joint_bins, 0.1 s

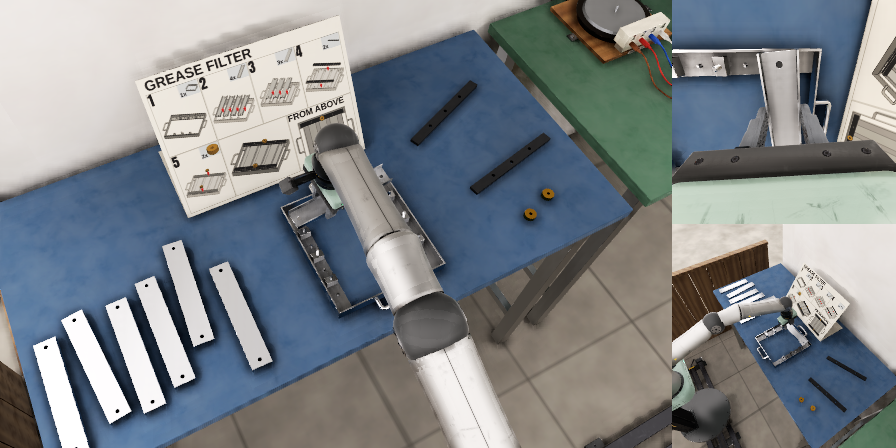R joints -1 63 -13 41 14 69 76, 784 -40 70, 14 2 -99, 99 9 14, 39. Torso joints 505. Base. Camera 198 268 1113, 44 -25 -86, -45 -89 3

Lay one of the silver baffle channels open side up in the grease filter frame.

129 131 128 122 129 130 131 0 128 128 128 128
